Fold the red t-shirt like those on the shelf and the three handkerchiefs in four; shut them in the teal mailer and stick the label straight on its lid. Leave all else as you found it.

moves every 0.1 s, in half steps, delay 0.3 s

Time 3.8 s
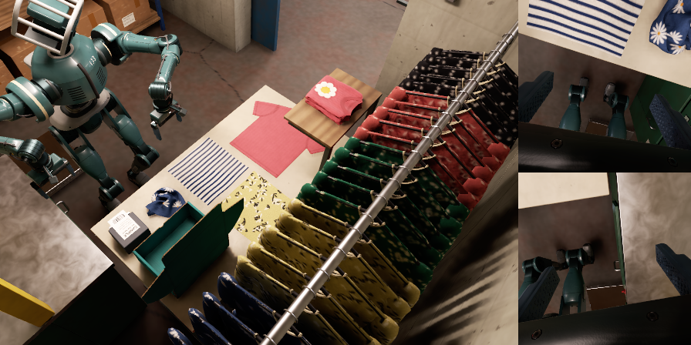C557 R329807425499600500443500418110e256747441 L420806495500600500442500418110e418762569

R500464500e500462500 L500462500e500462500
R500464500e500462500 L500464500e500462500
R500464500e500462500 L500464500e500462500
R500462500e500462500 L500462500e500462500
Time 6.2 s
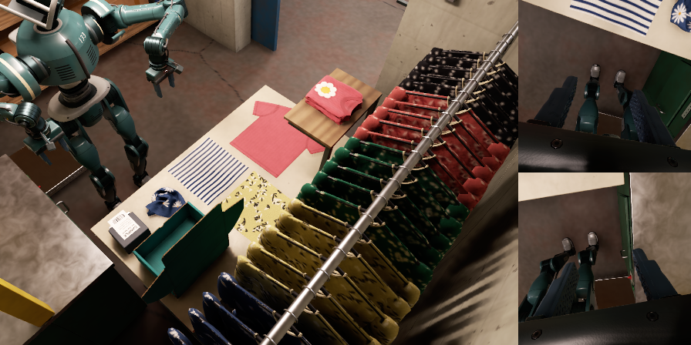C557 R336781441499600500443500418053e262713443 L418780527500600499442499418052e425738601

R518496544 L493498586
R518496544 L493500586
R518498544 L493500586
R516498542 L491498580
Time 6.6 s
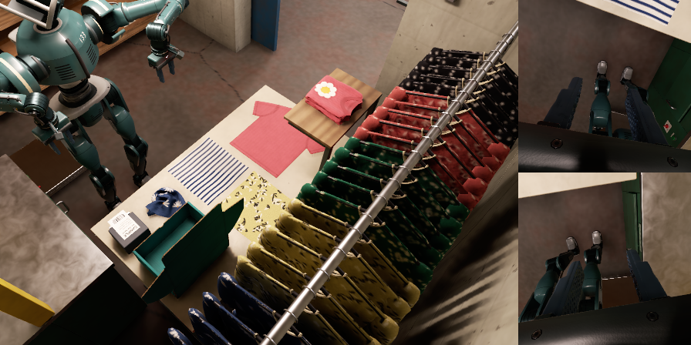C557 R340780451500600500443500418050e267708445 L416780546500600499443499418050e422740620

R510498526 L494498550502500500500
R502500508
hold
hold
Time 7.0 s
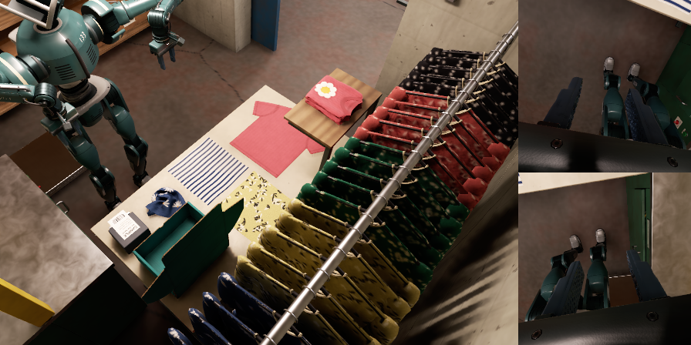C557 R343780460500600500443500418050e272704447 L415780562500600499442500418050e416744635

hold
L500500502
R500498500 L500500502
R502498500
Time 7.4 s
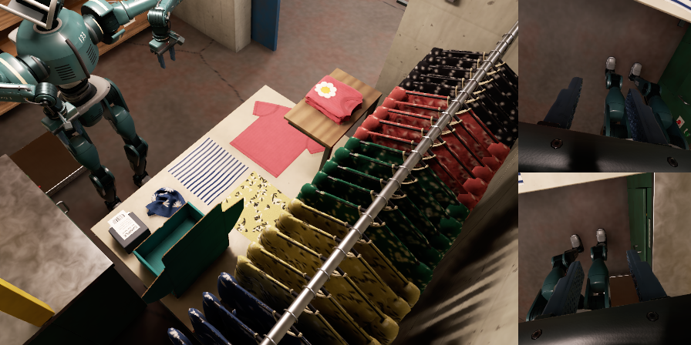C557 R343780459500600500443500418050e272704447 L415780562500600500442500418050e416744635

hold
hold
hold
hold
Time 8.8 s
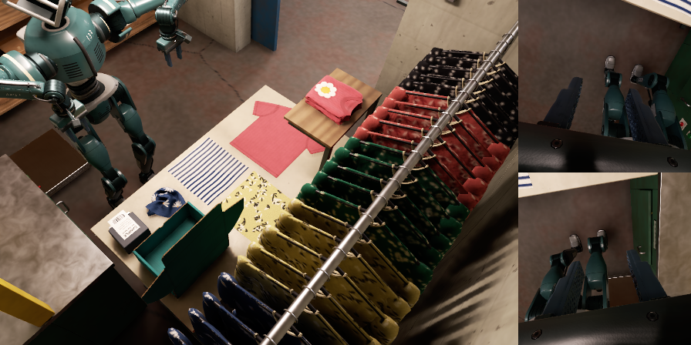C557 R351780463500600500442500418050e280704451 L423780565500600500442500419050e425744639

B516528497
B517530496
B518532496
B519533497
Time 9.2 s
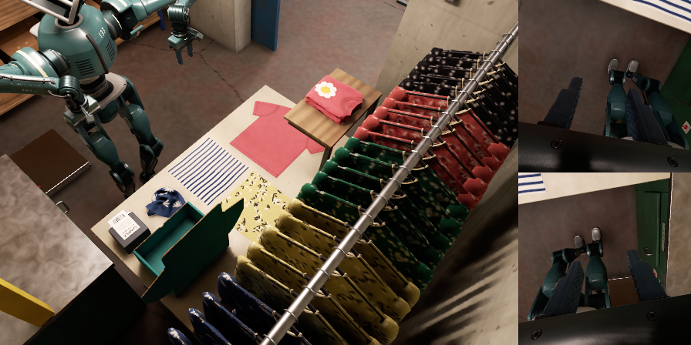C557 R362780468500600500442500419050e290704457 L435780570500600500441500419050e438744643

B520534496
B520536496
B521537496
B522538496
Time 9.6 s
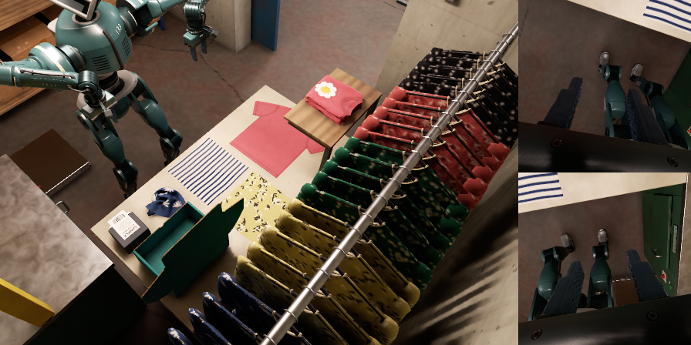C557 R376780475500600500441500419050e304704464 L451780576500600500440500420050e454744649

B522539495
B522539495
B522539496
B522538496
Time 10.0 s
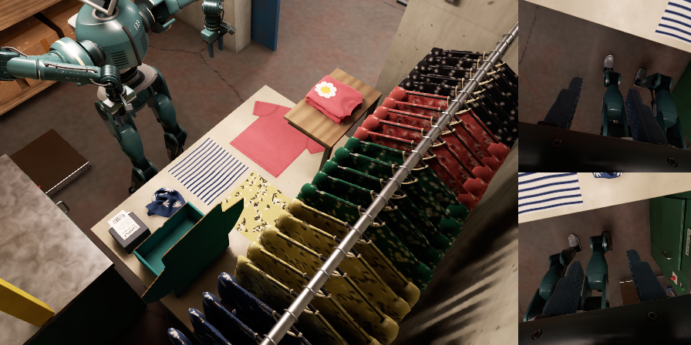C557 R393780482500600500440500420050e321704472 L468780582500600500439500421050e473744655

B522538495
L500500500 B522538495
B521538496
B521537496
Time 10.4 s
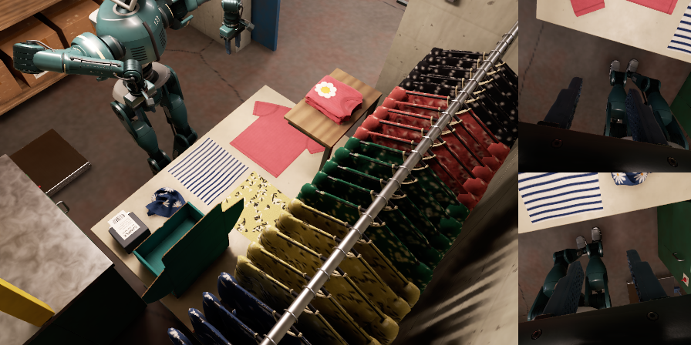C557 R410780489500600500439500421050e337704481 L487780588500600500438500421050e492744661

B520535496
B519533496
B518532496
B518530497
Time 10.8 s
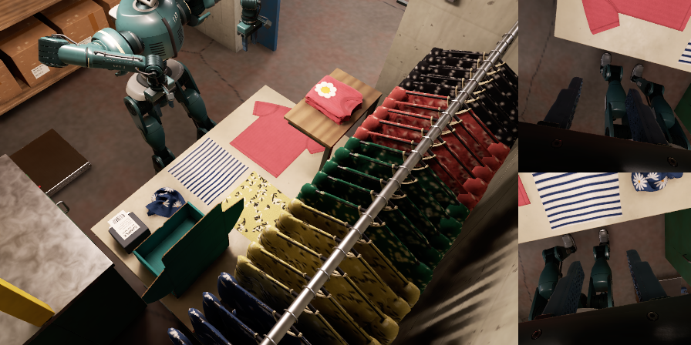C557 R426780496500600500438500422050e353704488 L504780594500600500437500422050e510744667

B517528497
B515526497
B513524497
B512522498
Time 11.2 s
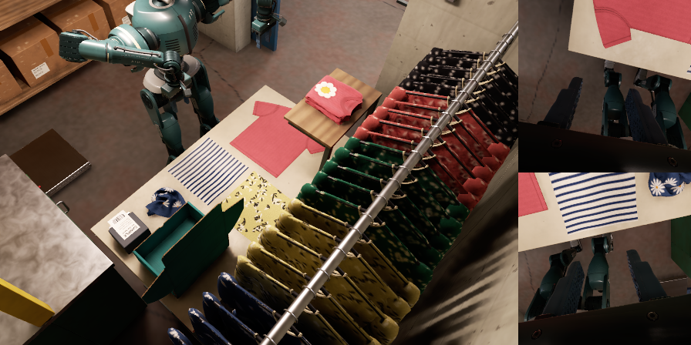C557 R439780501500600500437500422050e367704494 L518780598500600500436500423050e525744671

B511519498
B509517498
B508514498
B506511499
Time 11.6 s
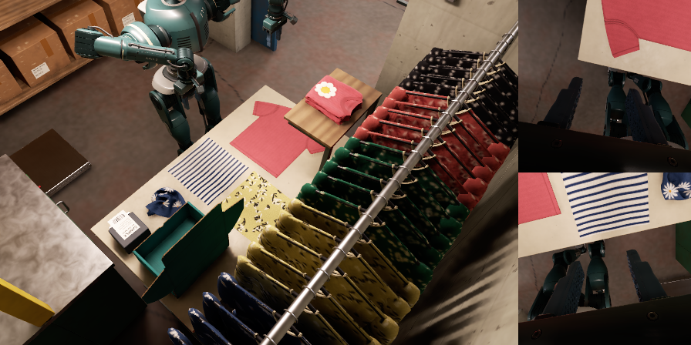C557 R449780505500600500436500423050e376704499 L529780601500600500436500423050e536744674

B505508499
B503505499
hold
hold
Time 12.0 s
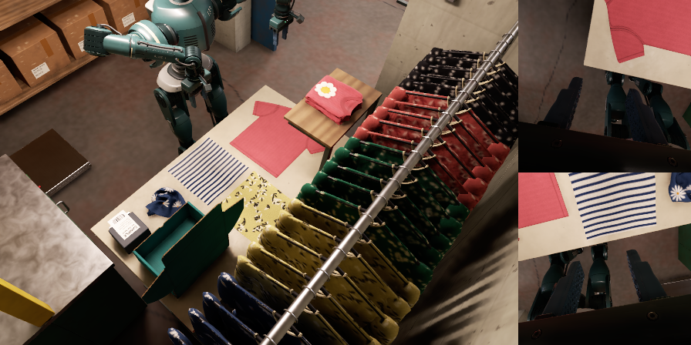C557 R454780507500600500436500423050e381704501 L534780603500600500435500424050e542744676

hold
hold
hold
E493503
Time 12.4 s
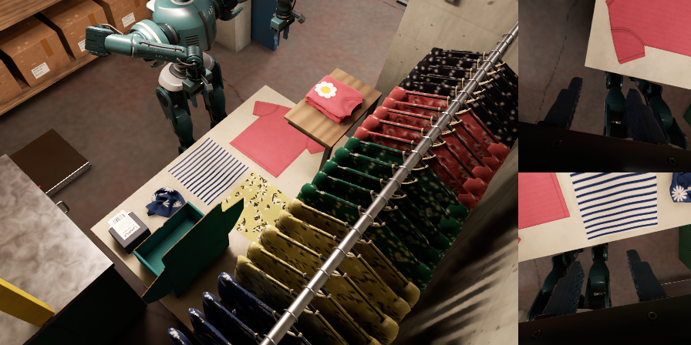C557 R454780507500600500436500423050e381704501 L535780603500600500435500424050e543744676

E471512
E439526
E409538
E394544
E399542
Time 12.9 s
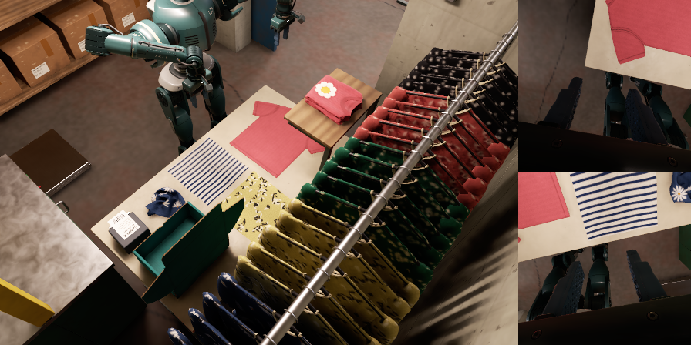C557 R454780507500600500436500423050e382704501 L535780603500600500435500424050e543744676

E423532
hold
hold
hold
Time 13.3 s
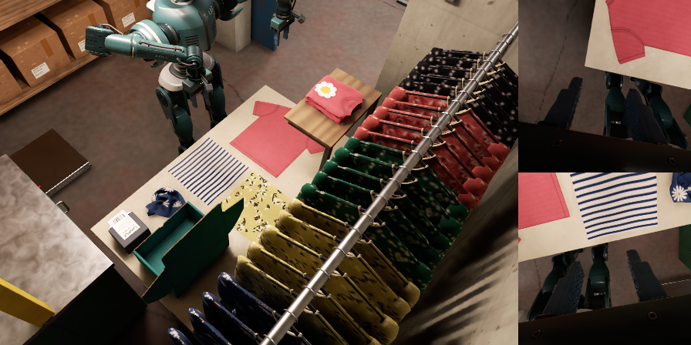C557 R454780507500600500436500423050e382704501 L535780603500600500435500424050e543744676

hold
hold
hold
hold
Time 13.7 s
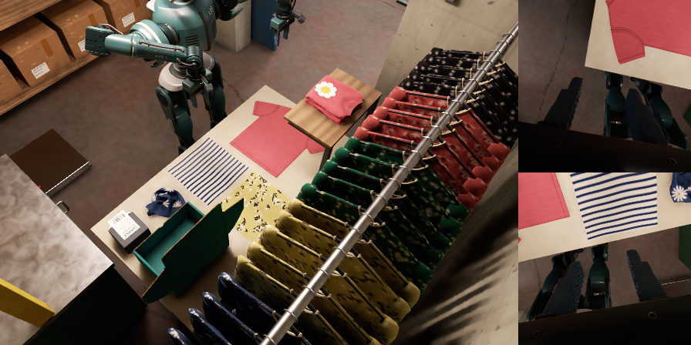C557 R454780507500600500436500423050e382704501 L535780603500600500435500424050e543744676

R500502500 L500502500
R500510500e500510500 L500510500e500510500
R500524500e500524500 L500524500e500524500
R500536500e500536500 L500536500e500536500
R500544500e502542499 L500544500e500542500
R500550500e502542499 L500550500e500544503
R500548500e502542499 L500548500e498544501
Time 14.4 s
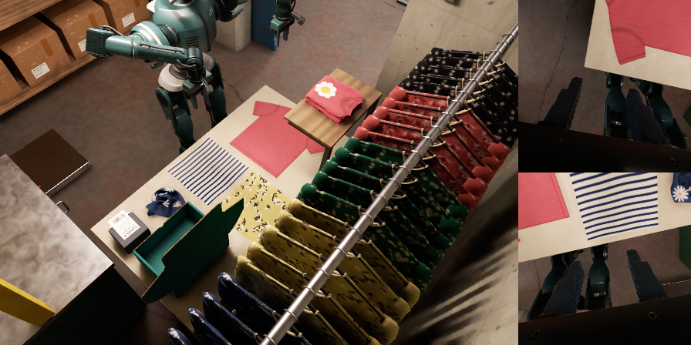C557 R454784507500600500436500423050e382709501 L535784603500600500435500424050e543748676

R500544500e500542500 L500544500e500542500
R500540500e500542500 L500540500e500542500
R500540500e500542500 L500540500e500542500
R500540500e500542500 L500540500e500542500
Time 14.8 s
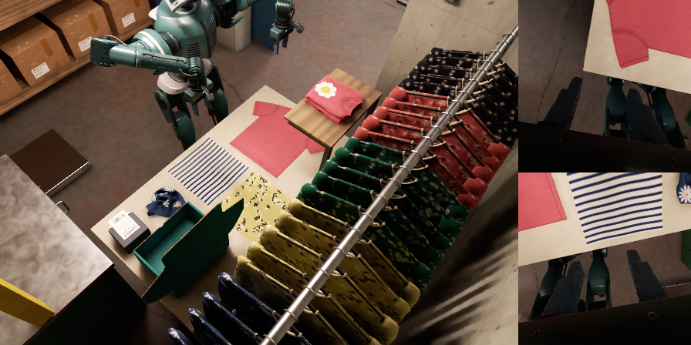C557 R454794507500600500436500423050e382718501 L535794603500600500435500424050e543758676

R500540500e500542500 L500540500e500540500
R500542500e500542500 L500542500e500542500
R500542500e500542500 L500540500e500542500
R498542501e500542500 L500542500e500542500
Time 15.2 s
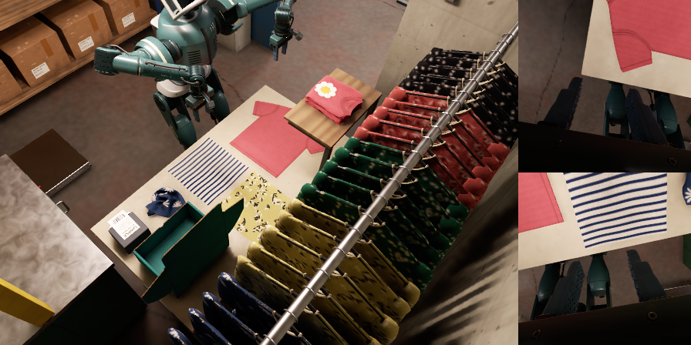C557 R454803507500600500436500423050e382728501 L535803603500600500435500424050e543767676

R500540500e500540500 L500540500e500540500
R500538500e500540500 L500540500e500540500
R500536500e498538501 L500536500e502538499
R500528500e497538503 L500528500e500536497
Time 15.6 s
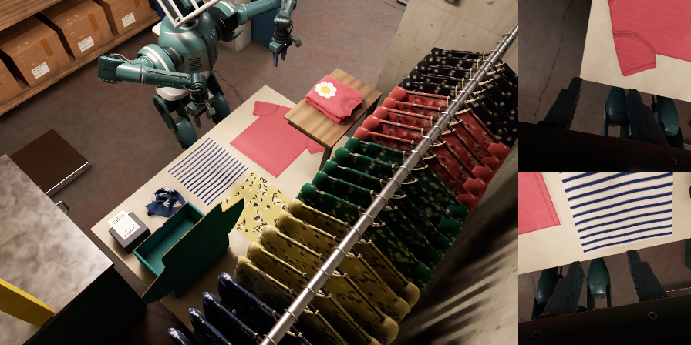C557 R454813507500600500436500423050e382737501 L535813603500600500435500424050e543776676

R500516500e497526503 L500516500e500522497
hold
L500500500
hold
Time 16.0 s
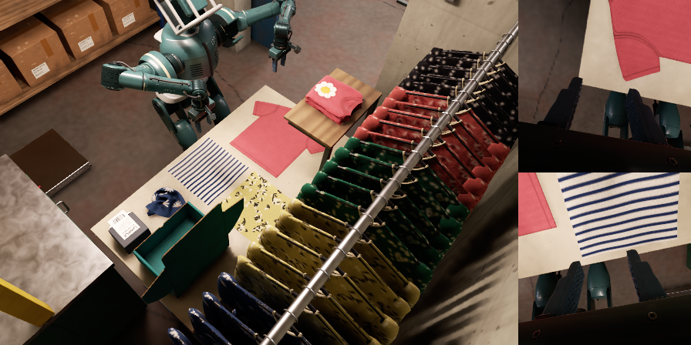C557 R454820507500600500436500423050e381745501 L535820603500600500435500424050e543784676

hold
hold
hold
R497500497500502500500
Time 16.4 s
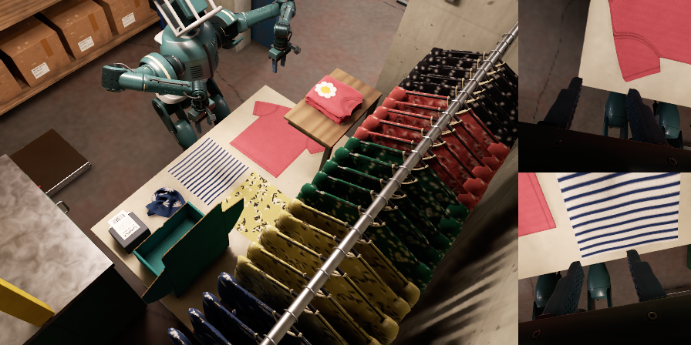C557 R454820507500600500436500423050e382744501 L535820603500600500435500424050e543783676

R493498488500506497500
R489496481499510496500
R482496473500514494500
R479496468500518494500e460514502
R473496462502522493500e456518503
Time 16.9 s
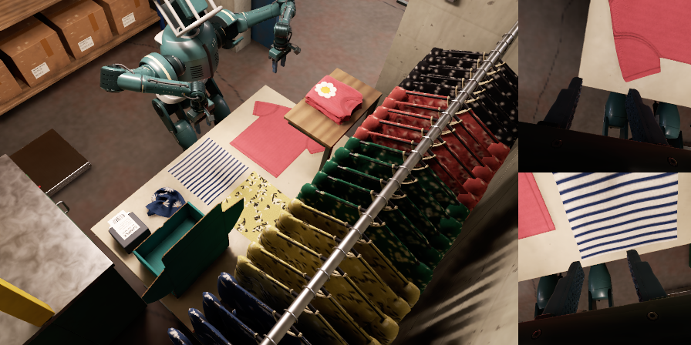C557 R453819505502600500433501426050e379746501 L535820603500600500435500424050e543784676

R469498460504524492500e447528503
R466502460505526490500e443540501
R465508462507526489500e442548499
R465514464511526488500e442556499
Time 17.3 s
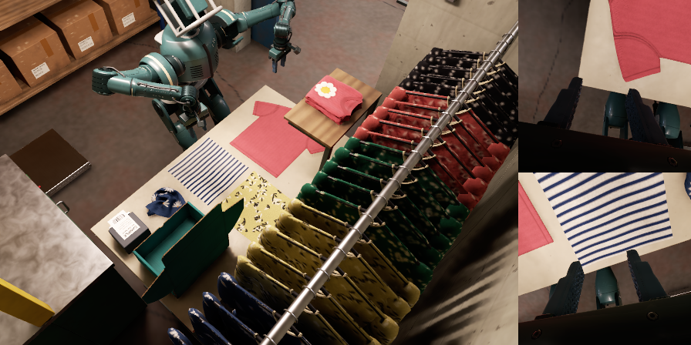C557 R447818497507600501422506438050e368751501 L535820603500600500435500424050e543784676

R467522470512528487500
R473532478514526488500
R483538486517522489500e465582490
R495544494519518489500e473592486
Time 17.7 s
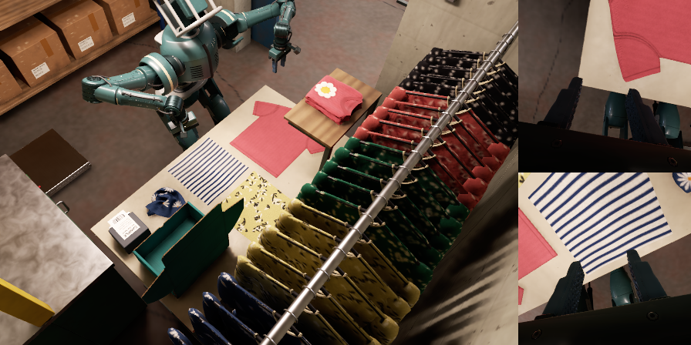C557 R439821489518598506412519456050e356764501 L535820603500600500435500424050e543784676

R510548505522514489500e492596481
R523552518522508492500e505594478
R536550527520502493500e519596476
R549546537519496495500e538596471
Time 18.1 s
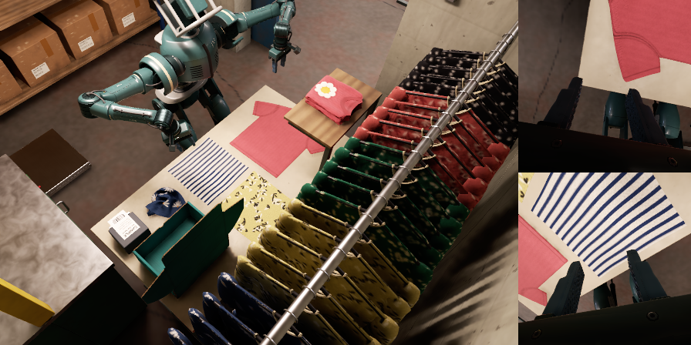C557 R438831488528594517409532473050e350783498 L535820603500600500435500424050e543784676

R561542545517492496500e555584469
R572534554513486497500e569568468
R574530563508482501500e582556467
R572522567504478502500e592542469
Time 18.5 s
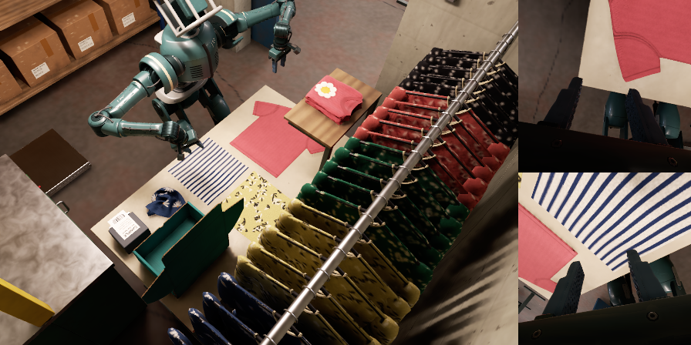C557 R448841496532589532411540477050e358804492 L535820603500600500435500424050e543784676

R570516567498476504500e597528473
R565512568494476505500e600512476
R558508566490476506500e601498480
R552506561485476507500e601488486
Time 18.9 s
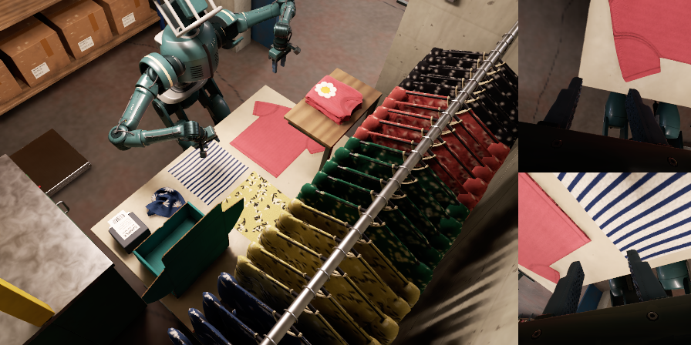C557 R464847511524589540415539464050e378813485 L535820603500600500435500424050e543783676

R544504555481476508500e594480491
R536504546478478508500e588468496
R529502538477480507500e578462500
R523502530475482505500e572460505
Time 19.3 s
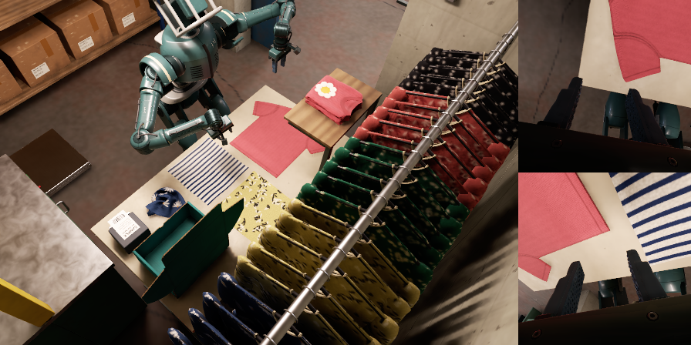C557 R476848524512594533422529445050e401811482 L535820603500600500435500424050e543784676

R519502523475484505500e565464508
R516502516478488505500e552464509
R512502511480490504500e546466511
R509500508483492501500e533470509
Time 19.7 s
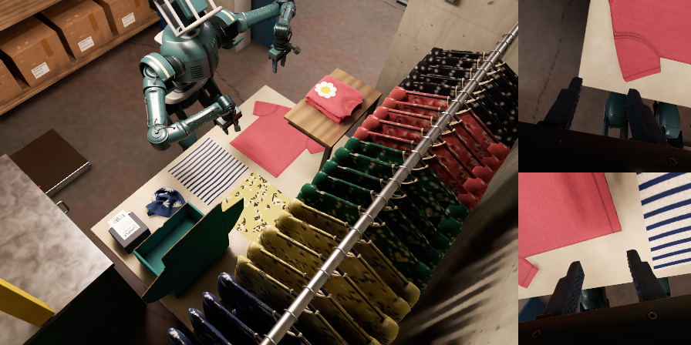C557 R482849531503599516430514430050e417803483 L535820603500600500435500424050e543784676

R508500504486494502500e529476510
R506500500490496501500e519484507
R501500502496498501500
hold
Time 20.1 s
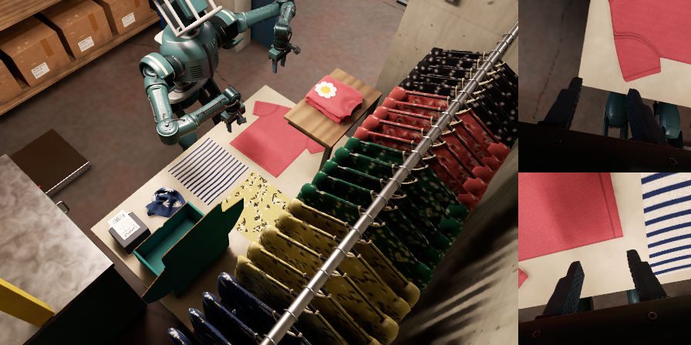C557 R484849533500600502434502425050e425796485 L535820603500600500435500424050e543784676

hold
R503510500500500500490 L482530491500500500490
R503522500 L463560481
R501528502 L455572478
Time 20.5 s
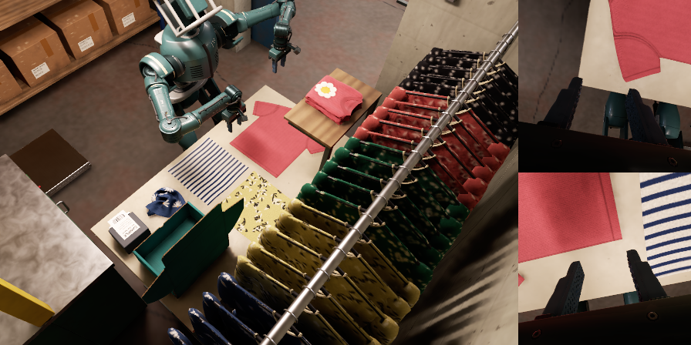C557 R484849533500600500435500424050e426795485 L535820603500600500435500424050e543783676

R501528502 L456570479
R501526502 L458570481
R503524503499500498500 L456570479
R501526502 L458570478
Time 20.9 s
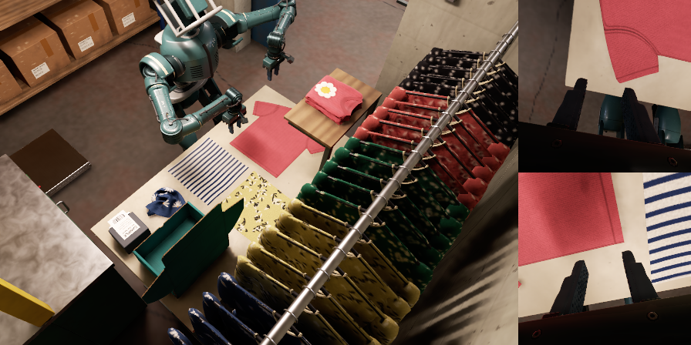C557 R484854533500600500435500424040e427798485 L526834599501600500435500424040e545787671

R501526502 L459568480
R503526500 L466564484e509520464
R503526500 L477560488
R501526502e500506500 L488556495
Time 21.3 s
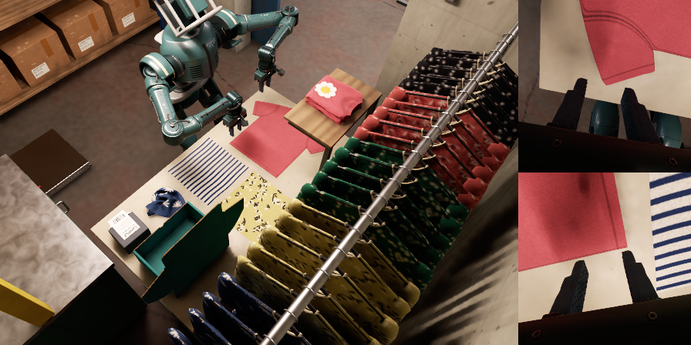C557 R485860533500600500435500424040e427801486 L517850594500600500435500424040e548793663

R503526503 L494554500
R503526503 L497552500
R501524502 L497548500
R501514502 L499530498
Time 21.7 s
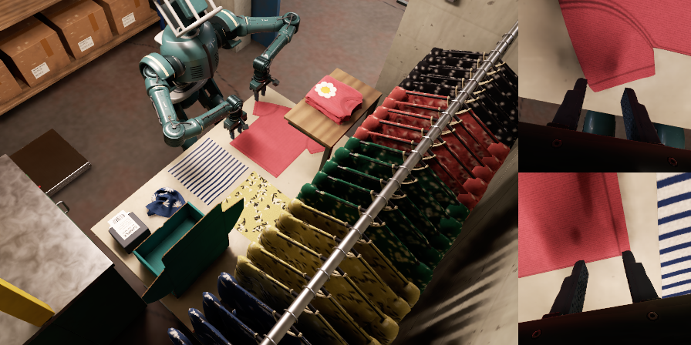C557 R485866534500600500435500424040e428803486 L513863593500600500435500424040e549797658

R501504502
R500500500
hold
hold
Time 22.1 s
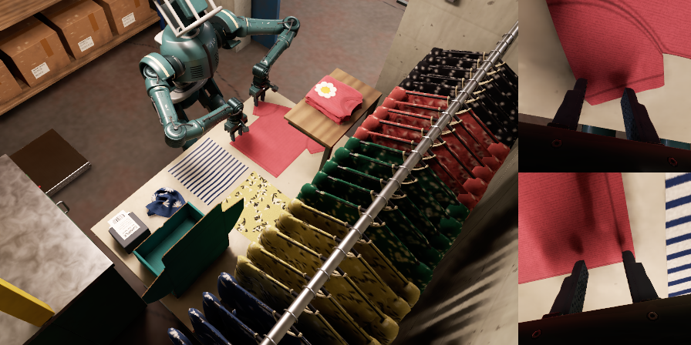C557 R485869534500600499435500424040e428805487 L513870593500600500435500424040e549801657

hold
hold
L500498497
hold
L499500498
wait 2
